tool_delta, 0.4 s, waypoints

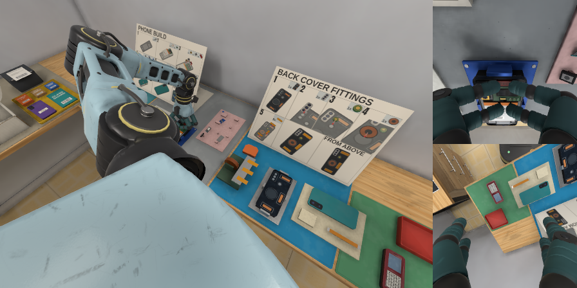R 505 293 50, 0 100 0, -53 0 85, 112, tips 19 -66 131, 19 66 131, -19 66 131, -19 -66 131. L -151 602 510, -15 96 -22, 83 0 -56, 9, tips 19 12 107, 19 -13 107, -19 -9 107, -19 9 107. Base. Head 58 55. Camera 625, 0 82 57, 100 0 0

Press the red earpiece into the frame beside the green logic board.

R499503500500500500500 L500499497500498500491t500497501i500505500m500500499r500499499 B500500500
